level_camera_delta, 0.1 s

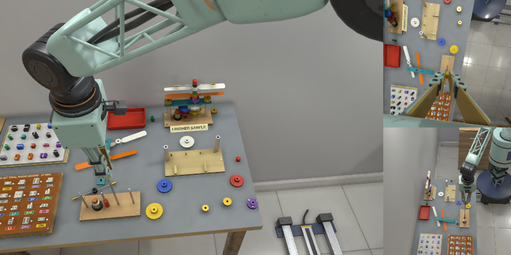R -214 659 407, -1 100 0, 10 0 -100, 12. Base. Camera 879, 0 78 63, 100 -1 0

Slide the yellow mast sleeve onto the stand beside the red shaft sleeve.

R500535500500500500488 B500500500
